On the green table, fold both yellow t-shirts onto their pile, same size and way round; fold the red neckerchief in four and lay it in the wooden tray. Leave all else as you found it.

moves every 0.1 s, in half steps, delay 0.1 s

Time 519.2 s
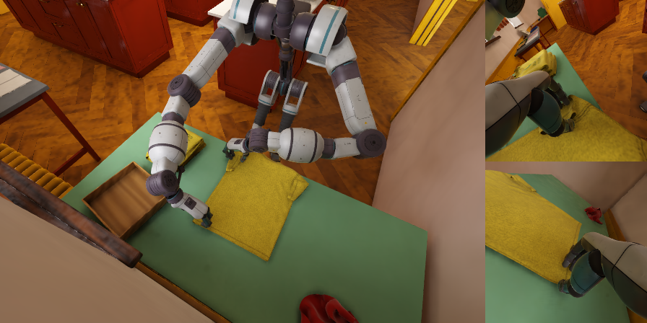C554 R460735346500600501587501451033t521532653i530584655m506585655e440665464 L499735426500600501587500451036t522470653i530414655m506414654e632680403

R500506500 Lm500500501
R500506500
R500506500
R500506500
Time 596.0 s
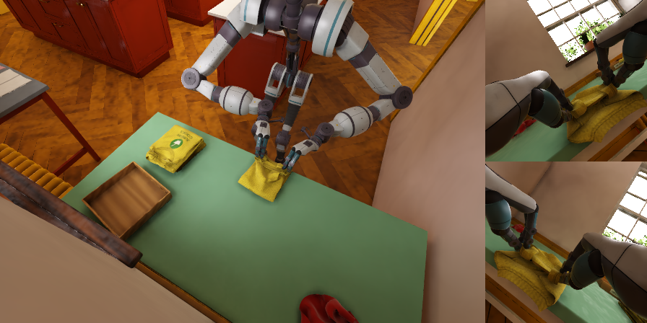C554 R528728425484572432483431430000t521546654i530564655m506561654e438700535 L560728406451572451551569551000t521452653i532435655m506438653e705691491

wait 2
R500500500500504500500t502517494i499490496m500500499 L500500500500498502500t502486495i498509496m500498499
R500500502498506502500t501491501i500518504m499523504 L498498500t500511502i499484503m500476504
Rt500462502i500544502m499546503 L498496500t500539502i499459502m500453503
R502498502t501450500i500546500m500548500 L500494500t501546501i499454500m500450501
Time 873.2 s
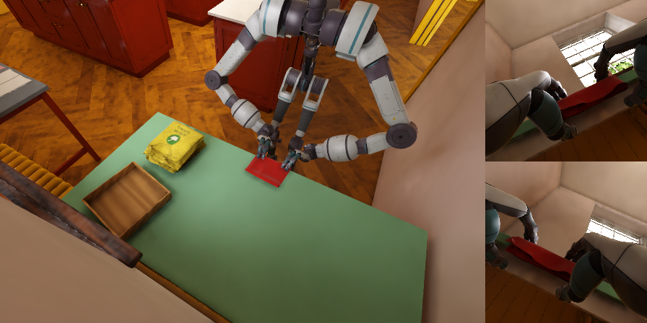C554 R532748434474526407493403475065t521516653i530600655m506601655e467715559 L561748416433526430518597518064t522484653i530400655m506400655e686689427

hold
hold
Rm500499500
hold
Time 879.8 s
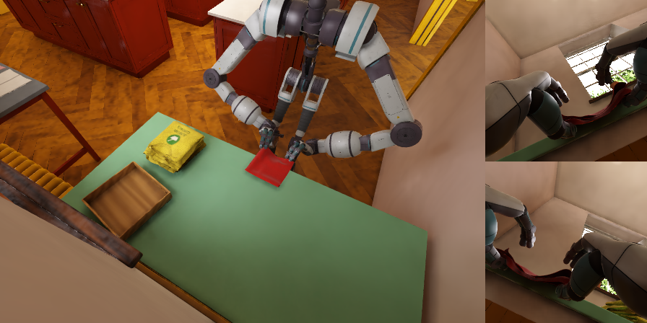C554 R534734438473516405496401485053t522521653i530594654m506594654e465714561 L564734421432516428511599512052t522479653i529406655m506407655e690686427

R502506500t500504500i500496500m500496500 L500506502t500496500i500505500m500505500
R502504500502500498500t500504500i500496500m500496500 L500506500502500500500t500496500i500505500m500505500
R500504502t500504500i500496500m500496500 L500506500t500496500i500505500m500505500
R500504502502500500500t500504500i500496500m500496500 L500504500t499495500i500506500m500505500
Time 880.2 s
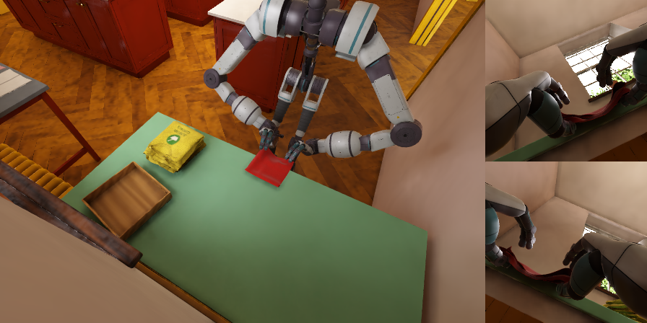C554 R534735438473517405495401484044t522525653i530589654m506589654e465714561 L564736421432517429511599512042t522475653i530413655m506413655e690687427

R500506502t500504500i500496500m500496500 L500504502500500498500t499495500i500506500m500505500
R500506500502500500500t500504500i500496500m500496500 L500506502t500495500i500506500m500505500
R500506500t500504500i500496500m500496500 L500506500502500498500t500495500i500506500m500505500
R500506500t500504500i500496500m500496500 L500506500t500495500i500506500m500505500
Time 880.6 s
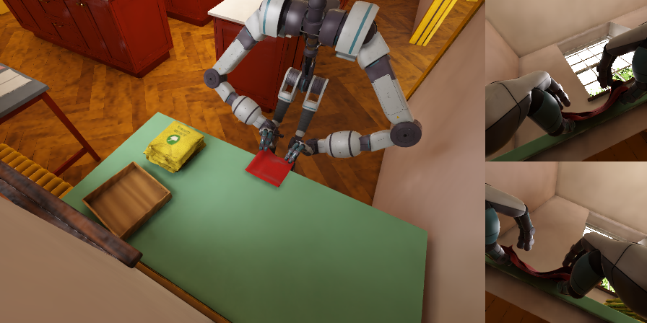C554 R534736438473518405495402483034t522529653i530584654m506584654e465714562 L564737422432517429512598512029t521469653i530420655m506419655e690687427

R502506502502500500500t500504500i500496500m500496500 L500504500t500495500i500506500m500505500
Rt499504500i500496500m500496500 L500504502t500495500i500506500m500505500
R500504500t499505500i500496500m499496500 L500504500t500494500i500506500m500506500
R500506500502500500500t500505500i500496500m499496500 L500504500502500498500t500494500i500506500m500506500
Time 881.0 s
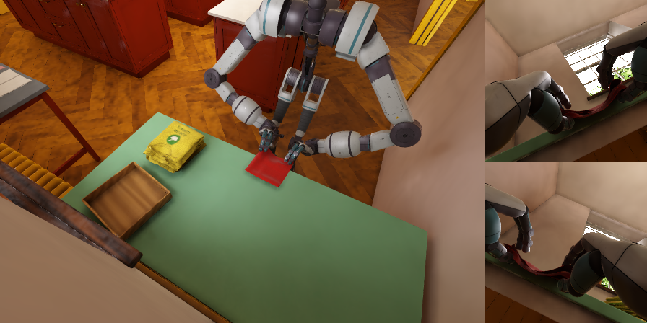C554 R534737438473519405495402482025t521534653i530579654m506579654e465714562 L564738422432518429512598513017t521464654i530427655m506425655e689687427

R500506500t500505500i500496500m500496500 L500506500t500494500i500506500m500506500
R500504502t500505500i500496500m500495500e498496496 Lt500494500i500506500m500506500
R500504502t500505500i500496500m500495500 L500506502t500494500i500507500m500506500
R500506500502500500500t500505500i500496500m500495500 Lt500494500i500506499m500506500
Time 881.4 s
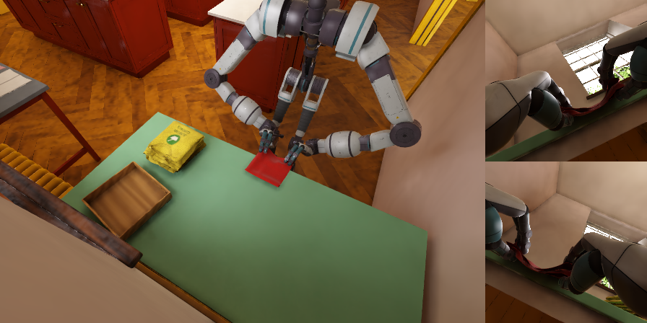C554 R534739439473519406495402481014t521540653i530575654m506573654e465714562 L564738422432519429513598514003t522457654i530434655m506433655e689687428

Rt500505500i500496500m500495500 L500506502502500500500t500493499m500506499
R500504500t500505500i500496500m500495500 L500504500t500496499i500505499m500502499
Rt500505500i500495500m500495500 Lt501487496i499508497m500504497
Rt500505500i500495500m500495500 Lt501480494i499513495m501506497
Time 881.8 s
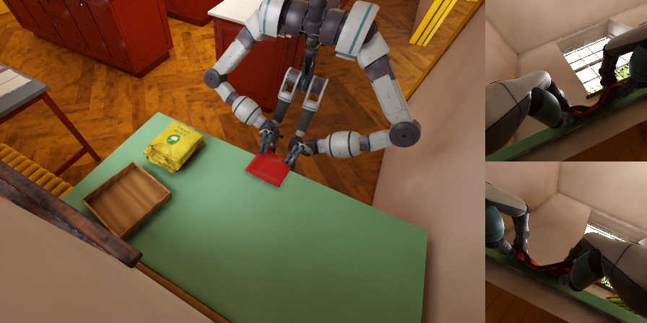C554 R534740439473520406495402480003t522546653i530570655m506567654e465714562 L564740422432520429513598515001t521457655i530436655m505436655e689688428

Rt500505500i500495500m500495500 Lt502476492i499516494m501508496
Rt500507500i500494500m500495500
Rt500503499i500493499
Rt500509497i500494498m501496498 Li497515494
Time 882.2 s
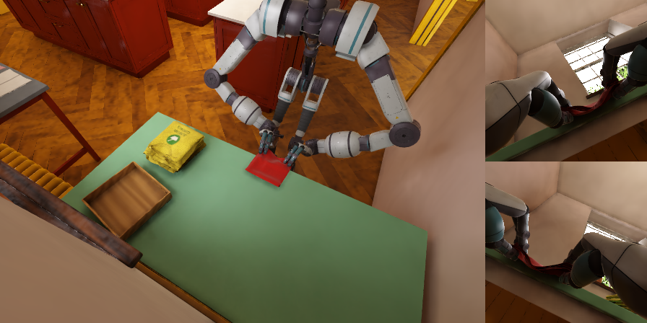C554 R534740439473520406495402480000t521546655i530567656m505564656e465714562 L564740422432520429513598515000t522456654i532437655m506436655e689688428

Rt501518495i499489496m501493497
Rt502526492i499486495m501491496
Rt502528491i499484494m501491495
Rm501490495
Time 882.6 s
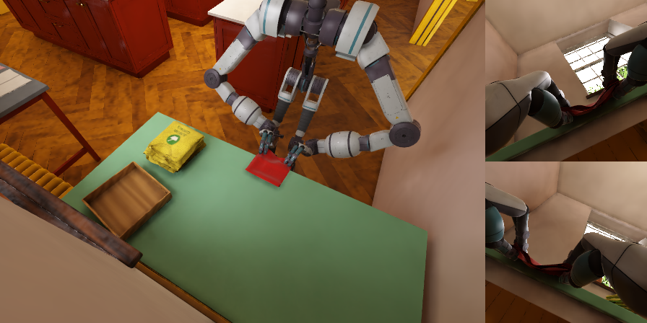C554 R534740439473520406495402480000t521546655i530566656m506564656e465714562 L564740422432520429513598515000t521456654i529437655m506436655e689688428

hold
hold
R498488498504500498500 L498488498504500496500
R498476496510500495500 L497476494507500493500
R495458490515500493500 L495460488513500489500
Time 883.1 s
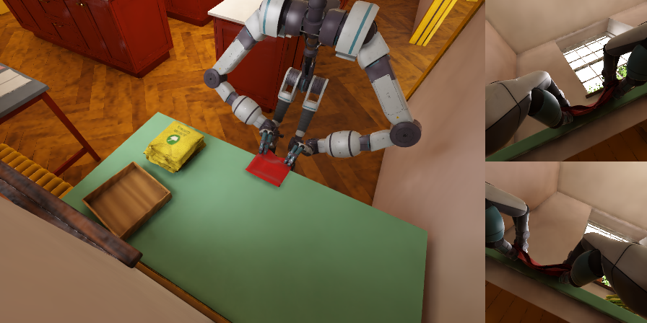C554 R534737438474523406493403478000t522546655i530566656m506564656e464713562 L564738422433523430516597517000t521456654i529437655m506436655e691686427

R493452489517498490500 L493450487517500488500e527454486
R488444481519498488500 L490442481519500488500e526448482
R486444477521500488500e471474494 L488444477519500488500
R484444473521500488500 L485446471519500488500
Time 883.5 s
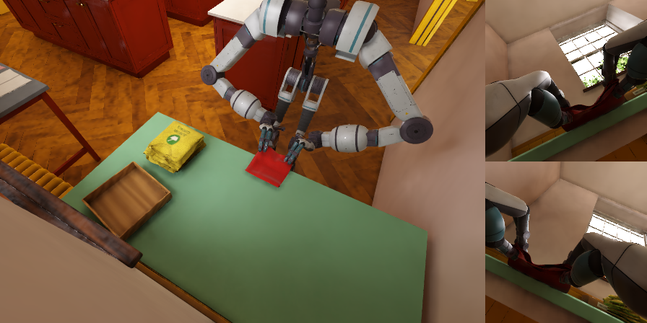C554 R532728435476538410486407465000t522546655i530566656m506564656e460709563 L562728418436537433523593529000t521456654i529437655m506436655e696676424

R481442470519500488500 L483444469519500488500
R481446468519498488500 L483446467521500488500
R479444466519500490500e474472474 L479444466521500488500
R477444462521500490500e471468468 L476444460521500488500
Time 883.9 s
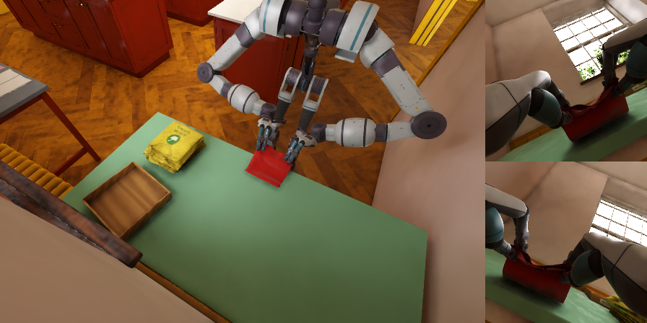C554 R528718429480551416480414453000t522546655i530566656m506564656e455704560 L558718412440551439531586542000t521456654i529437655m506436655e700667422

R474444458521500488500e473468462 L474444458519502488500
R472444456519500488500e473466462 L474444456519502488500
R472444458519500488500e472462458 L472444456521500490500
R472442458519500488500e472458456 L472442458521500490500
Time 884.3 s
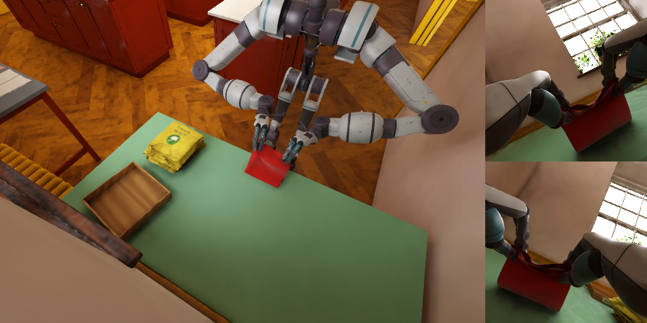C554 R523708420484564424473424441000t522546655i530566656m506564656e450697552 L553707403444564447537576553000t521456654i529437655m506436655e700658418

R472442460521500488500 L472444460519500488500
R471444464517500490500 L471442464517500490500e486454475
R469442469515500493500 L469440469515500493500e482456474
R465442471513500493500 L467440471513500493500e478460474
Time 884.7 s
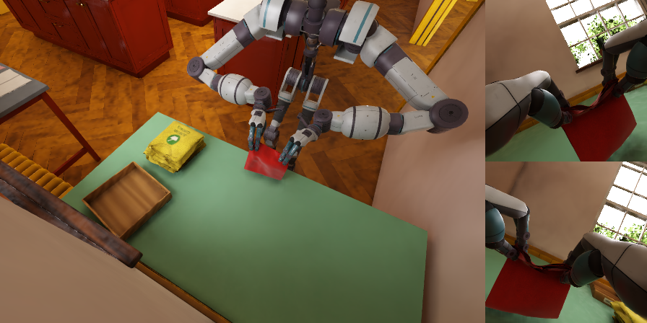C554 R518697413489573433468433433000t522546655i530566656m506564656e445689544 L547697396448573456542567562000t521456654i529437655m506436655e698649413

R466438473513500493500 L466440473513500491500e474462474
R464440477513500493500 L464440477513500493500e467462473
R462440479513500493500 L462442479511500493500e466462473
R460444481513500493500 L460442481511500493500e461462471
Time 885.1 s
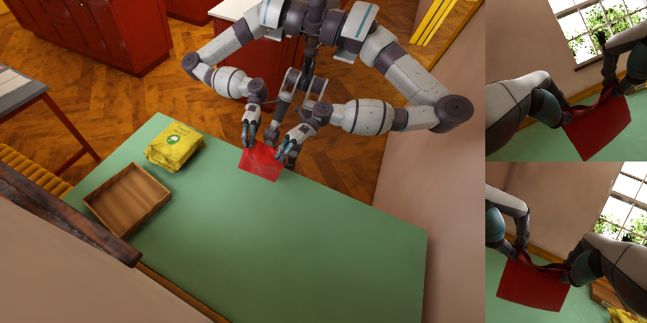C554 R511686408493580440465442427000t521546655i530566656m506564656e439679538 L540686392452580463545559567000t521456654i529437655m506436655e692642408

R458440484511500493500 L458440484511500493500
R457446488510500495500 L457448490509500493500
R453446492e477450508 L457446492506500495500
R452448498504500498500e475450518 L454448498504500498500
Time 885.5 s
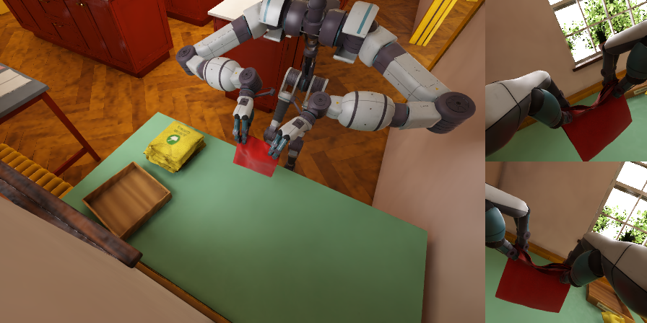C554 R502675406496584445463448423000t521546655i530566656m506564656e435669537 L532675389456584468548552571000t521456654i529437655m506436655e683635403

R450452502e476454524 L452452500
R458460504502500498500 L456462502502500500500
R468474503502500498500 L468472503
R484484501 L482482502502500500500
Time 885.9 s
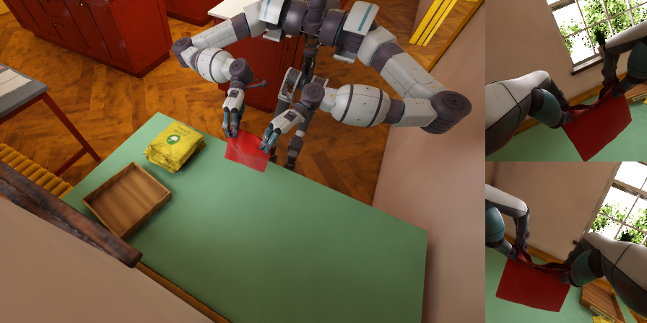C554 R494667406497584447462450422000t521546655i530566656m506564656e431661541 L523667389456584470548551572000t521456654i529437655m506436655e674631399

hold
R500498500
hold
hold
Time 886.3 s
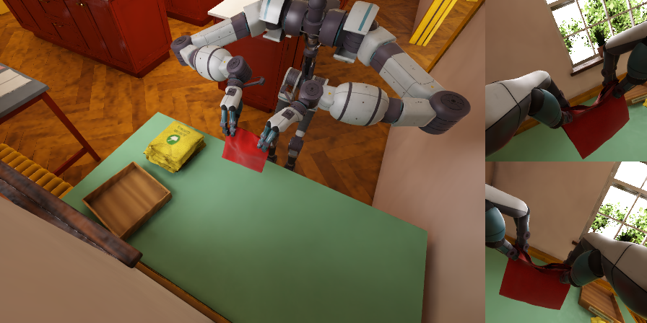C554 R493666406497585447462450422000t521546655i530566656m506564656e431661542 L523666389456585470548550572000t521456654i529437655m506436655e673631398

hold
hold
R498502500
hold
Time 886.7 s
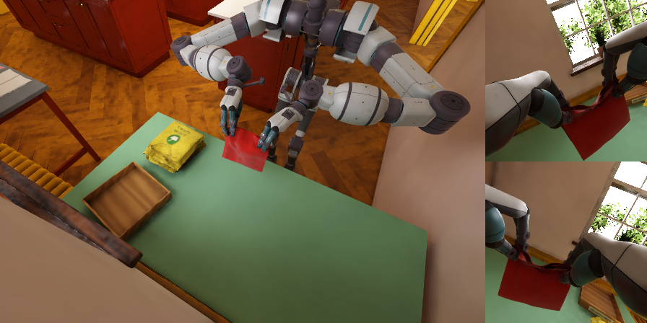C554 R493666406497585447462450422000t521546655i530566656m506564656e431661542 L523666389456585470548550572000t521456654i529437655m506436655e673631398

hold
hold
hold
hold
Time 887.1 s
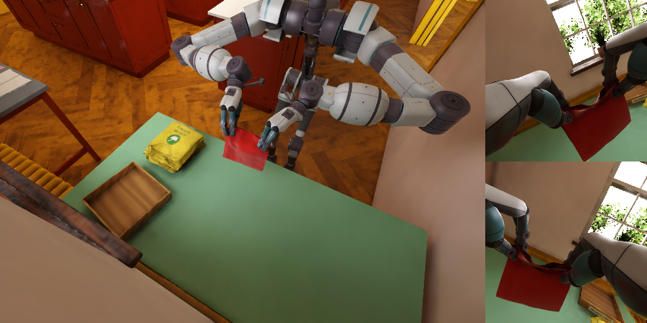C554 R493666406497585447462450422000t521546655i530566656m506564656e431661542 L523666389456585470548550572000t521456654i529437655m506436655e673631398

hold
hold
hold
hold
hold
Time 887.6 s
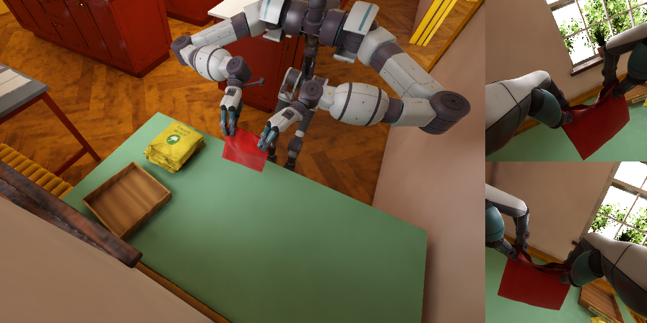C554 R493666406497585447462450422000t521546655i530566656m506564656e431661542 L523666389456585470548550572000t521456654i529437655m506436655e673631398

hold
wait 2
B501497499
B504493497
B508487494
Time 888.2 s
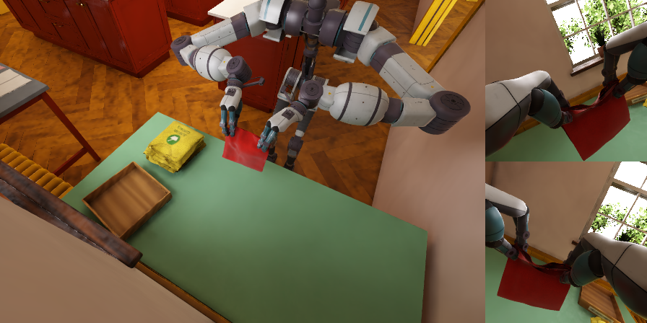C554 R492666407497585447462450422000t521546655i530566656m506564656e429661543 L522666390456585470548550572000t521456654i529437655m506436655e672631398

B511482491
B514476489
B517472487
B519468485
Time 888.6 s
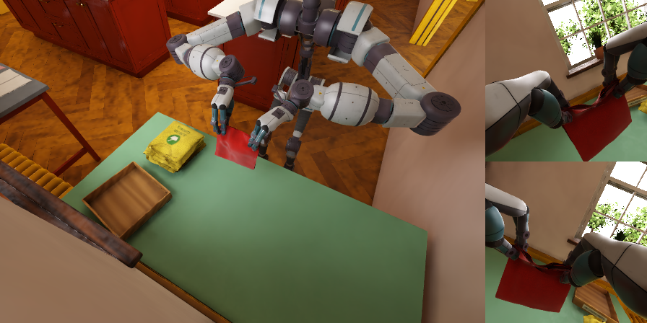C554 R479666409496585447460450423000t521546655i530566656m506564656e419661547 L509666391455585471550550571000t521456654i529437655m506436655e657631396

B521465483
B522462482
B523460482
B524459481
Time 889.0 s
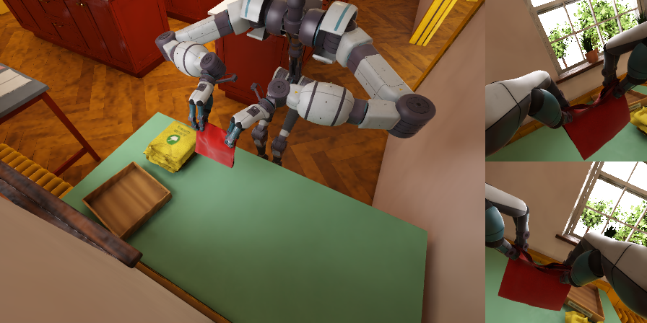C554 R456666414493585447456450425000t521546655i530566656m506564656e402661556 L485666395454585473553550568000t521456654i529437655m506436655e632631393

B524460481
B523461482
B522463483
B520465484
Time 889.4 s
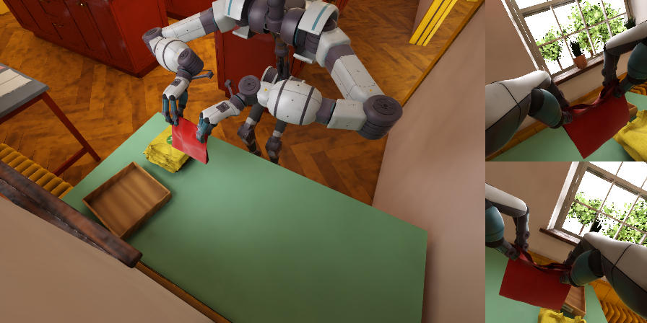C554 R431666422491585447453450428000t521546655i530566656m506564656e384661565 L458666401453585476557550565000t521456654i529437655m506436655e606631391

B518468485
B516472487
B514477489
L504500500 B511483491
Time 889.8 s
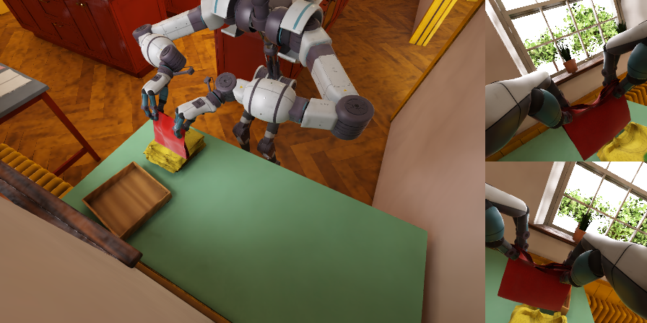C554 R411666429489585448450450430000t521546655i530566656m506564656e372661573 L438666407452585478559550563000t521456654i529437655m506436655e587631391

B507488494
B504494497
hold
hold
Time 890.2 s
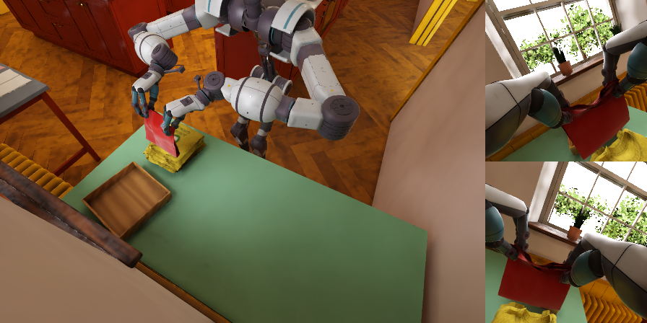C554 R404666431488585448449450430000t521546655i530566656m506564656e368661576 L431666409452585478560550562000t521456654i529437655m506436655e581631391

hold
hold
hold
hold
